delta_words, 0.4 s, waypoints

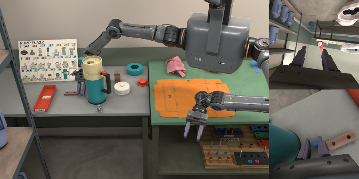R -387 1107 1577, -15 85 -51, -96 0 28, 24. L 241 952 982, -37 39 -84, 92 0 -40, 49. Base. Camera 1876, -2 57 82, 100 3 0

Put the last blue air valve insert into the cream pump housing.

R up 1 tipaway 0 close 14 L right 0 B500500500
